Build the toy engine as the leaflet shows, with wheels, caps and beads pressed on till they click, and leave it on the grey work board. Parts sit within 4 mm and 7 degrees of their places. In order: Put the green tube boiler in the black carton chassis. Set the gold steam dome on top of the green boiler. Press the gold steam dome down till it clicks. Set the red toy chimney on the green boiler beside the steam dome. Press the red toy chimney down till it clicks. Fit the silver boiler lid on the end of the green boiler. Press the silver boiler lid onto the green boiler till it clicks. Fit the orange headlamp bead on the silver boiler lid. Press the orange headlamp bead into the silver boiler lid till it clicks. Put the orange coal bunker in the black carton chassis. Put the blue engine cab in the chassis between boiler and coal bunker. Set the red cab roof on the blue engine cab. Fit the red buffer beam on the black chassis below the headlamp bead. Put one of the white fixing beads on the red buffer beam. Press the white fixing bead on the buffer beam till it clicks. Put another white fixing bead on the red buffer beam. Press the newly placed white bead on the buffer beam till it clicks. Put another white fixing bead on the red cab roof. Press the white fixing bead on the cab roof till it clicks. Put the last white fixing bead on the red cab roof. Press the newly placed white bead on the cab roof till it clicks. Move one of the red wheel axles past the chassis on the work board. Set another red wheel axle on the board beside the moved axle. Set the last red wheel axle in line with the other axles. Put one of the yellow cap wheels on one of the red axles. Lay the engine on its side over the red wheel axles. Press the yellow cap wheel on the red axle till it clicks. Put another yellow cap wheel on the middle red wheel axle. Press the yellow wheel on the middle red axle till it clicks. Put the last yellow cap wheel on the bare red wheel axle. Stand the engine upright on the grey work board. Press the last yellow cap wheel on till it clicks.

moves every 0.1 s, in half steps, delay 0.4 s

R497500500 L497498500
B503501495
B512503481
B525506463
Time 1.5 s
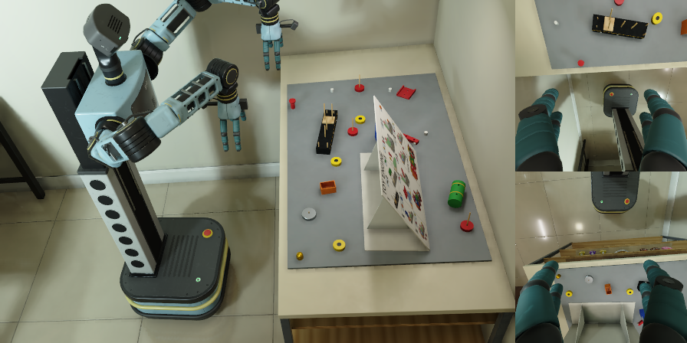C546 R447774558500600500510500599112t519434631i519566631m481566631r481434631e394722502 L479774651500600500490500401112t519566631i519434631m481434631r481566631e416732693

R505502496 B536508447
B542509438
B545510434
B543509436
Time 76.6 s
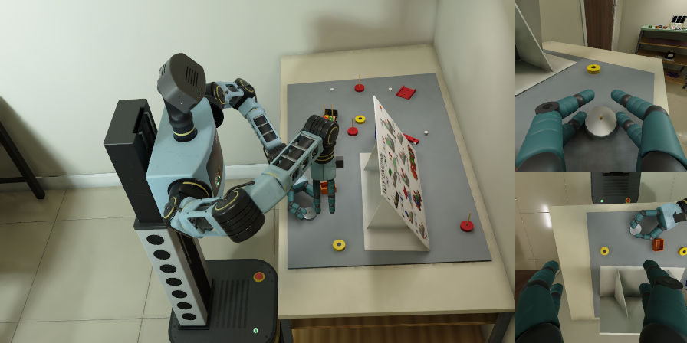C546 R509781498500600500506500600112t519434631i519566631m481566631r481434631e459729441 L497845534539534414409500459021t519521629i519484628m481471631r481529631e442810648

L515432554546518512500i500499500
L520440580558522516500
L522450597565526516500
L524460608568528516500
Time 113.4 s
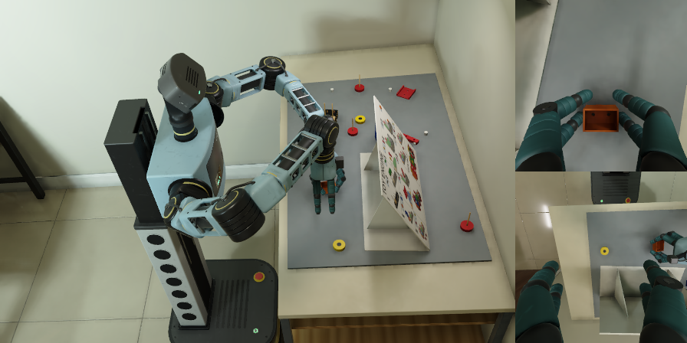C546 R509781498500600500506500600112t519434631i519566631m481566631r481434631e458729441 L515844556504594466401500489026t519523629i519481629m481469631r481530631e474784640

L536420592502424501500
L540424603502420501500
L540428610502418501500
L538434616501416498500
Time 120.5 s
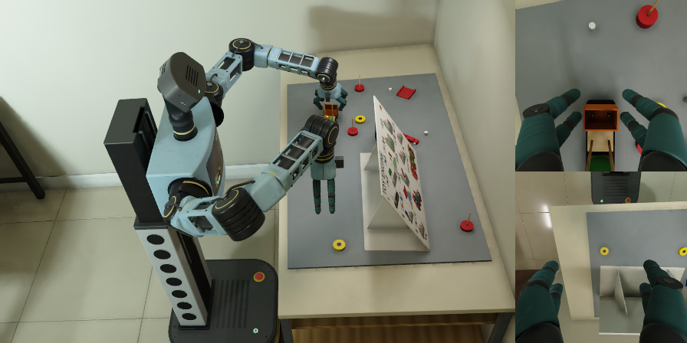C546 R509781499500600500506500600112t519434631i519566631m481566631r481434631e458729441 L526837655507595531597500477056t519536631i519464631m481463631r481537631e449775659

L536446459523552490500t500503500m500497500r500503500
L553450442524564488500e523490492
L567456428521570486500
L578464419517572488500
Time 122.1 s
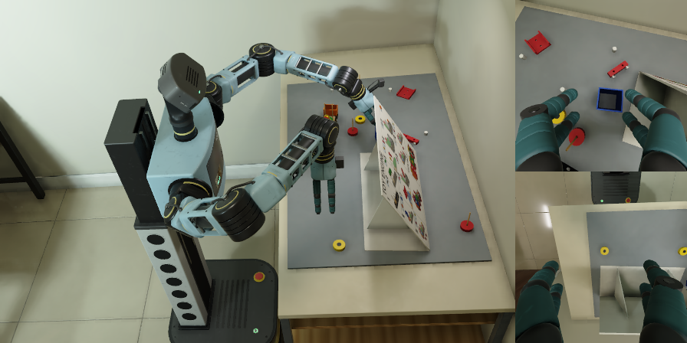C546 R509781498500600500506500600112t519434631i519566631m481566631r481434631e458729441 L565824616552585510518501402063t519540631i519460631m481460631r481540631e468775648

L498500499500500500500
hold
hold
hold
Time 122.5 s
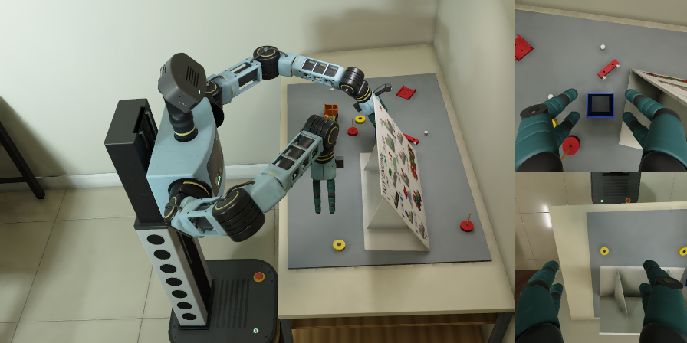C546 R509781499500600500506500600112t519434631i519566631m481566631r481434631e458729441 L568826614550587505511500401063t519540631i519460631m481460631r481540631e471776644

L497506500
L498516503
L498534503500498500500
L498546503
L499554502
L497552500t500494500i500506500m500506500r500494500
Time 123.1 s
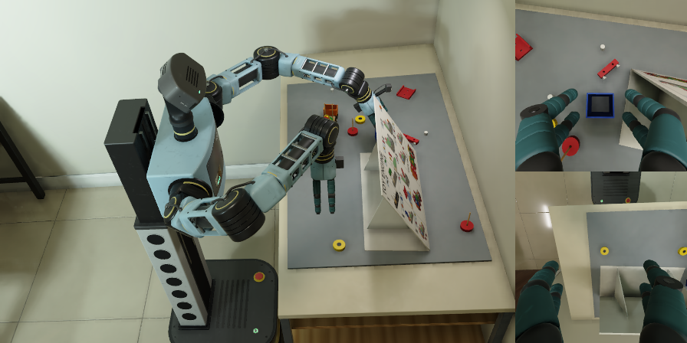C546 R509781498500600500506500600112t519434631i519566631m481566631r481434631e458729441 L568827614550587505511500401063t519540631i519460631m481460631r481540631e471776644

L497540500t500488500i500512500m500512500r500488500
L497526498t500488500m500512500r500488500
Lt500497500i500505500m500505500r500495500
Lt500495499i500510498m500509498r500491498
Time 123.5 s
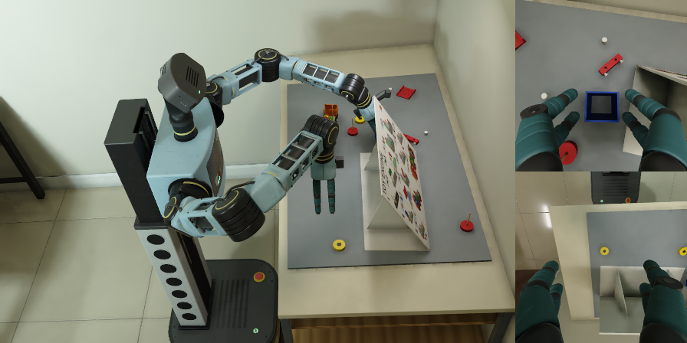C546 R509781498500600500506500600112t519434631i519566631m481566631r481434631e458729441 L568834614549587506512500401063t519540631i519460631m481460631r481540631e471778644

L498504499t500491498i500517496m500516497r500485497
Lt500489497i500517496m500517496r500483496
hold
hold
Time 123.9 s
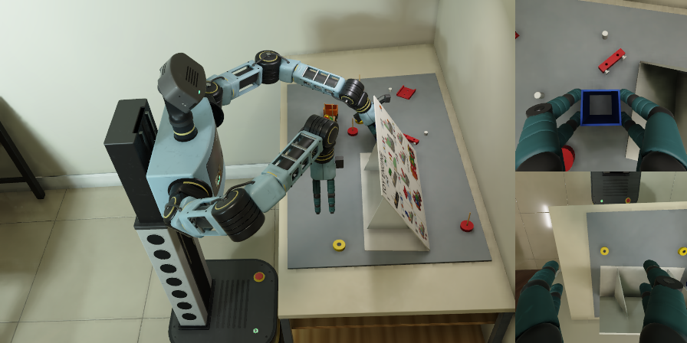C546 R509781498500600500506500600112t519434631i519566631m481566631r481434631e458729441 L568838614550587506512500401047t519531631i519468632m481468631r481531631e471780643

Lt500491498
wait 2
L497494500
L497482500
L493460502500494500500
L486438505501486498500
L470418513501470498500
L452408524500456500500
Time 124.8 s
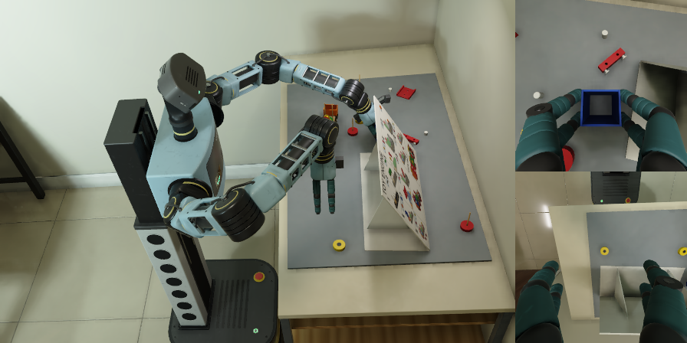C546 R509781498500600500506500600112t519434631i519566631m481566631r481434631e458729441 L568838614549587506512500401044t519530630i519470631m481470631r481530631e472780643

L432406534500444500500e475460526
L416412542499436502500e472462527
L406422549502432501500e467470528
L400428553502432501500
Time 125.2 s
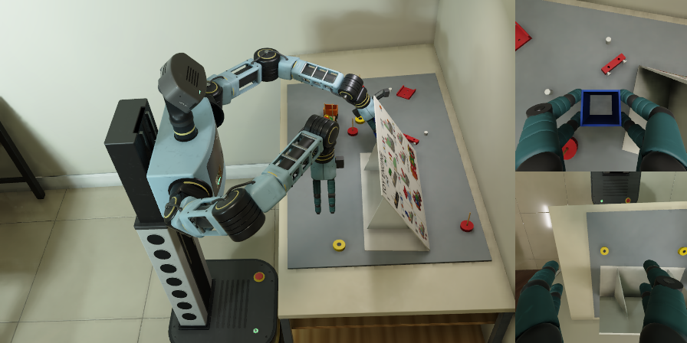C546 R509781499500600500506500600112t519434631i519566631m481566631r481434631e458729441 L566831615549587509518500402044t519530630i519469631m481470631r481530631e470778645

L396436555502430501500
L394444555499428502500
L392454557499426502500
L395466556500426503500
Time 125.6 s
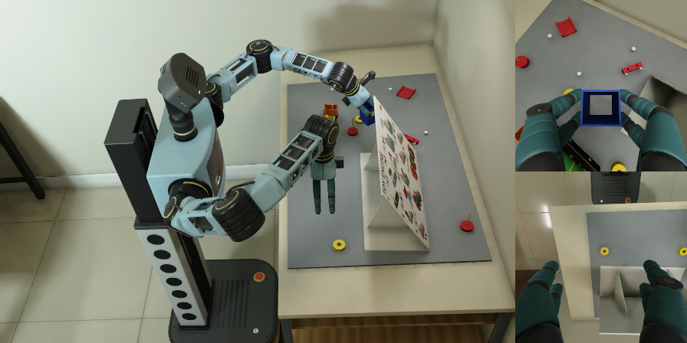C546 R509781498500600500506500600112t519434631i519566631m481566631r481434631e458729441 L554816622544587524549499413044t519530630i519469631m481470631r481530631e465772650

L408488549500430503500
L427506538500438503500
L451518526500454503500
L470520513500468503500
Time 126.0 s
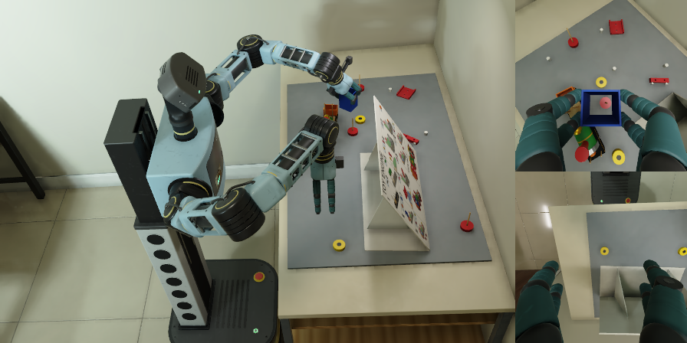C546 R509781498500600500506500600112t519434631i519566631m481566631r481434631e458729441 L537807631532587539579499438044t519530630i519469631m481470631r481530631e458769654

L485514506
hold
hold
hold
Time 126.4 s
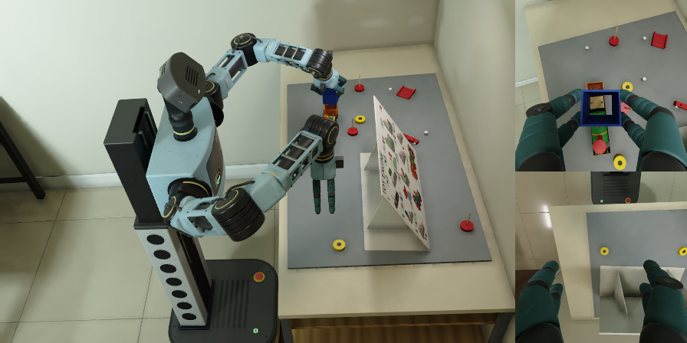C546 R509781499500600500506500600112t519434631i519566631m481566631r481434631e458729441 L524806638516587547595499469044t519530630i519469631m481470631r481530631e454769657

hold
hold
hold
hold
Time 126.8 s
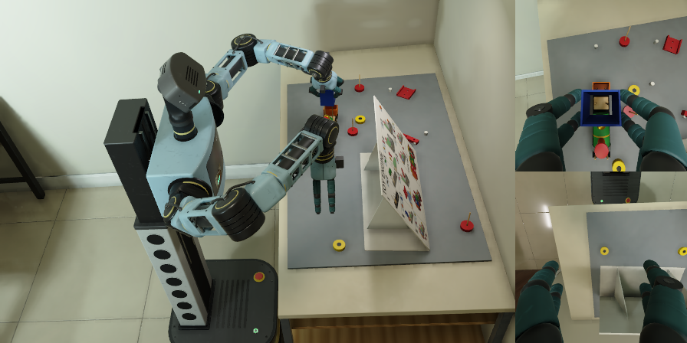C546 R509781499500600500506500600112t519434631i519566631m481566631r481434631e458729441 L522808639512587548597500476044t519530630i519469631m481470631r481530631e454770657

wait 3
L500500500
L500504500501498498500
L500522500
L498542499
L498558499
L497566498
L497566498
L496562499
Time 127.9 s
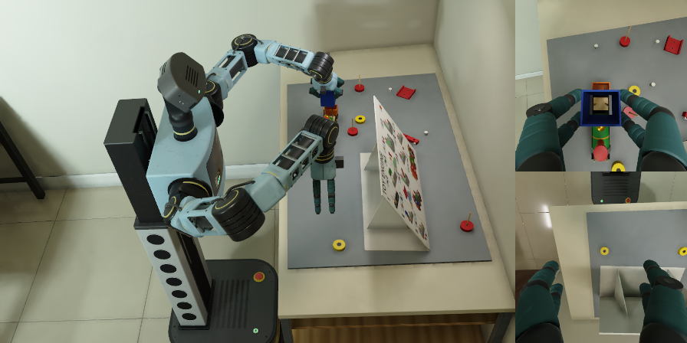C546 R509781499500600500506500600112t519434631i519566631m481566631r481434631e458729441 L523810639511587548597500477044t519530630i519469631m481470631r481530631e454770657

L498548499
L498534499
L498520499
hold
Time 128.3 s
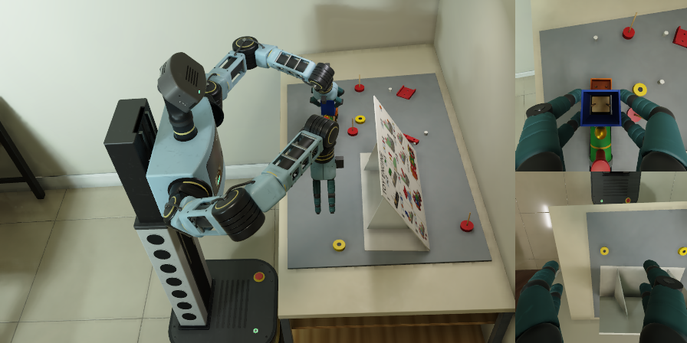C546 R509781499500600500506500600112t519434631i519566631m481566631r481434631e458729441 L523821639511587549597500477044t519530630i519469631m481470631r481530631e454773657

hold
hold
hold
hold
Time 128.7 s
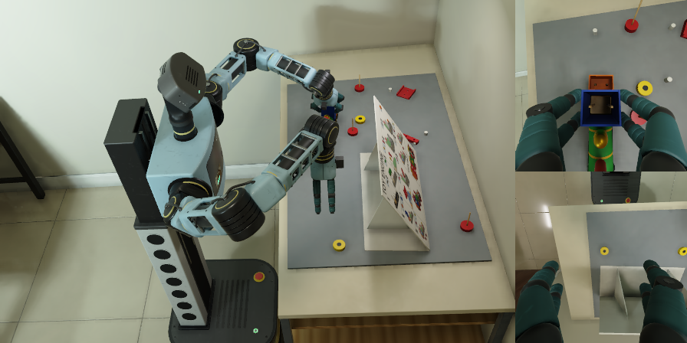C546 R509781499500600500506500600112t519434631i519566631m481566631r481434631e458729441 L523827639511587549597500477044t519530630i519469631m481470631r481530631e454774657

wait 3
L497496498500502503500
hold
L498498499500502503500
L498502499
L498506499
L498510499
L498512499
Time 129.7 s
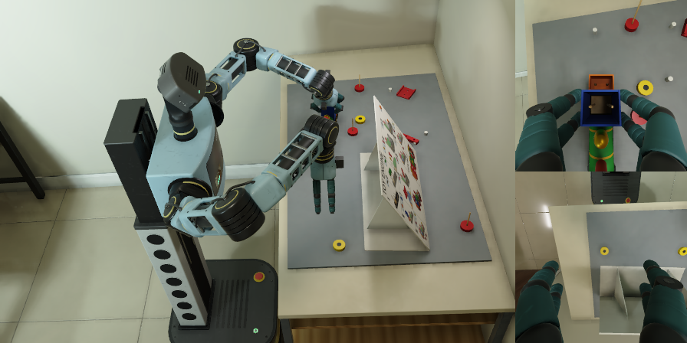C546 R509781499500600500506500600112t519434631i519566631m481566631r481434631e458729441 L522827639511587548597501476044t519530630i519469631m481470631r481530631e454774657

L498512499
L498510499
L498508499
L497508498
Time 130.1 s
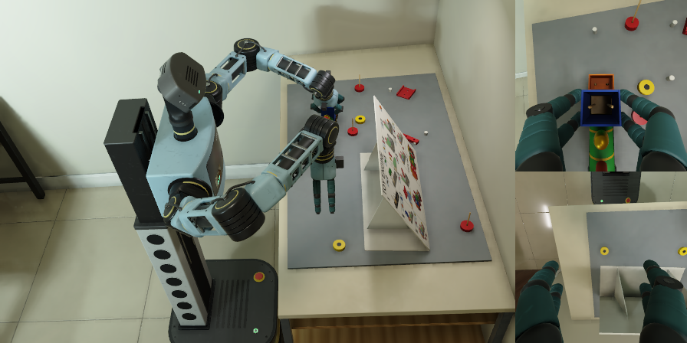C546 R509781499500600500506500600112t519434631i519566631m481566631r481434631e458729441 L523828639511587548597501476044t519530630i519469631m481470631r481530631e454774657

hold
hold
hold
L498498499t500494499i500512497m500512497r500488497
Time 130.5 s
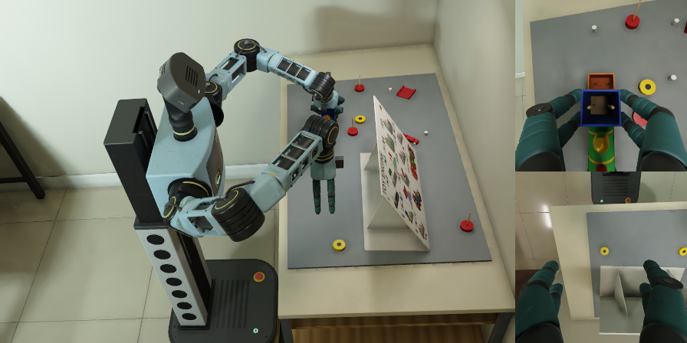C546 R509781498500600500506500600112t519434631i519566631m481566631r481434631e458729441 L523830639511587548597501476044t519529630i519469631m481470631r481530631e454775656

Lt500498499i500504499m500504499r500496499
Lt500501500i500499500m500499500r500501500
Lt500503500i500497500m500497500r500503500
Lt500505500i500495500m500495500r500505500
Lt500505500i500495500m500495500r500505500
hold
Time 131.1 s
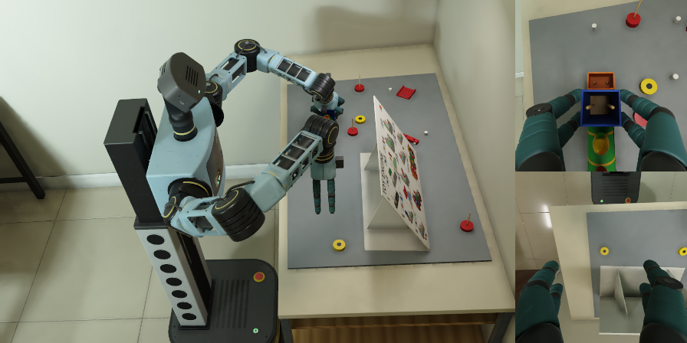C546 R509781499500600500506500600112t519434631i519566631m481566631r481434631e458729441 L523830639511587548597501476045t519530630i519469631m481469631r481531631e454775656

Li500498500m500498500
hold
Lt500500501
hold
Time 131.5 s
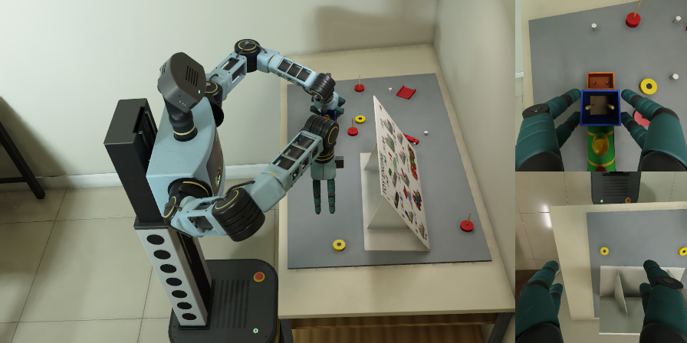C546 R509781499500600500506500600112t519434631i519566631m481566631r481434631e458729441 L523830639511587548597501476055t519535630i519464631m481464631r481535631e454775656

hold
L498488499
L498474499
L497450500
L495432504t500506500i500495500m500494500r500506500
L490424517
L484426535m500495500
L475444564
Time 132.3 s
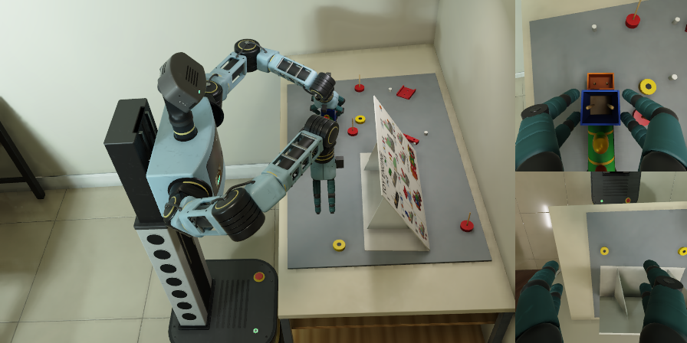C546 R509781499500600500506500600112t519434631i519566631m481566631r481434631e458729441 L523829639511587548597501476057t519536631i519463631m481463631r481536631e454775656

L464466588
L456492609
L450510620
L452524614
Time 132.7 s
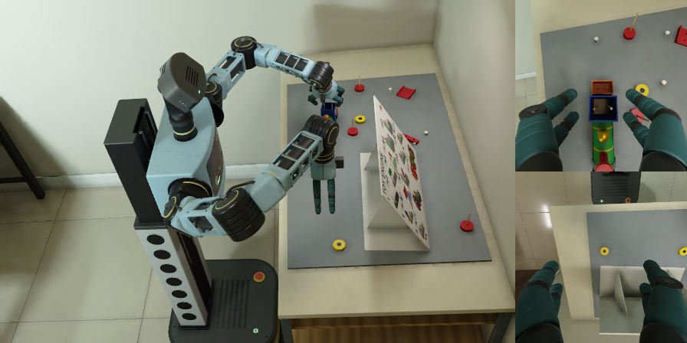C546 R509781498500600500506500600112t519434631i519566631m481566631r481434631e458729441 L522818642511587548597501476066t519542631i519459631m481459631r481541631e452772658

L458530599
L470526570
L479520544
L489510522
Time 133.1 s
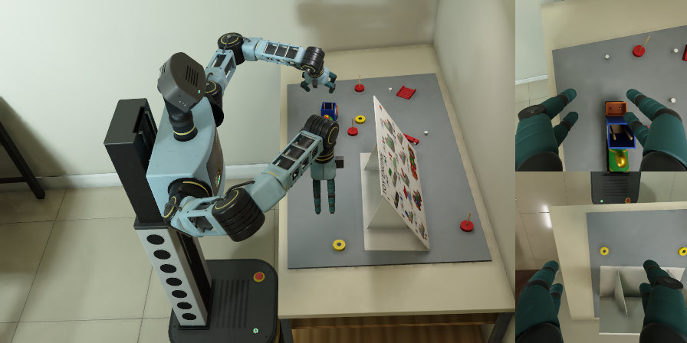C546 R509781499500600500506500600112t519434631i519566631m481566631r481434631e458729441 L516815658511587548597501476067t519542631i519459631m481458631r481542631e439770662

L494504508
hold
hold
hold
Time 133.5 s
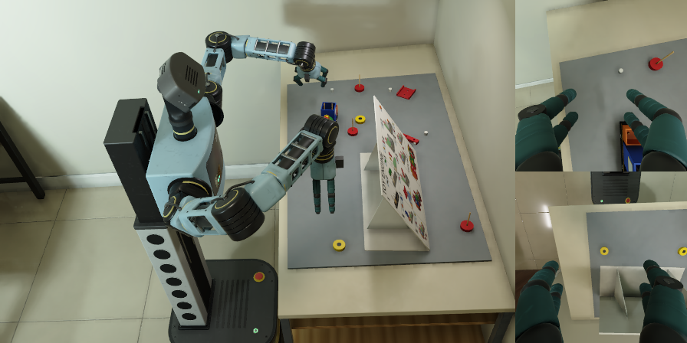C546 R509781499500600500506500600112t519434631i519566631m481566631r481434631e459729441 L510820671511587548597501476067t519542631i519459631m481458631r481542631e430769664

B500501499
B499507492
L498498499 B497519478
B495533463
B493545450
